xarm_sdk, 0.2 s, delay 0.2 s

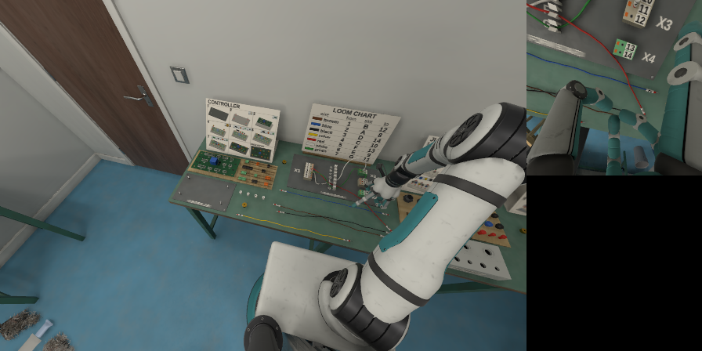R 520 -188 972, 0 1 -100, -60 -80 -1, 16, tips 0 -17 131, 112 -37 130, 9 12 131, -9 12 131, -109 -35 133. Base. Camera 11 204 1760, 53 14 -83, 25 -97 0
arm.set_servo_cartesian([519.9, -188.0, 971.9, -179.7, 0.3, -36.9])
arm.set_gripper_position(85)
arm.move_thumb(0.0, -17.2, 130.9)
arm.move_index(112.2, -36.7, 129.7)
arm.move_middle(8.9, 12.3, 131.2)
arm.move_ring(-9.2, 12.2, 131.4)
arm.move_little(-108.9, -35.2, 132.8)
base.move(0.0, 0.0, 0.0)

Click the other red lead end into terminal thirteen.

arm.set_servo_cartesian([495.7, -224.8, 956.8, -179.8, 0.0, -68.3])
arm.set_gripper_position(93)
arm.move_thumb(0.0, -17.0, 132.6)
arm.move_index(112.5, -36.6, 129.1)
arm.move_middle(9.6, 13.6, 132.9)
arm.move_ring(-9.8, 13.4, 133.2)
arm.move_little(-113.1, -36.4, 129.3)
base.move(-0.1, -0.2, 0.0)
